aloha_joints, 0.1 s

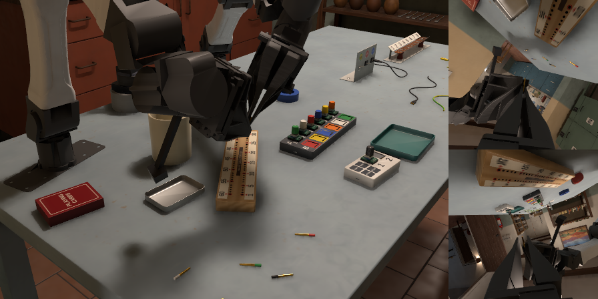R joints -15 10 107 48 21 -66, 424 -248 133, 33 88 -34, -91 40 14, 16. L joints 46 50 49 21 56 7, 431 -226 148, 9 -90 -42, 88 27 -39, 3. Camera 720 -833 441, -43 77 -46, 87 49 0
[0.801, 0.881, 0.852, 0.366, 0.973, 0.120, 0.03, -0.264, 0.181, 1.874, 0.831, 0.359, -1.144, 0.21]

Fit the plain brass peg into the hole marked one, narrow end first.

[0.801, 0.881, 0.852, 0.366, 0.973, 0.120, 0.00, -0.268, 0.185, 1.867, 0.847, 0.360, -1.156, 0.23]
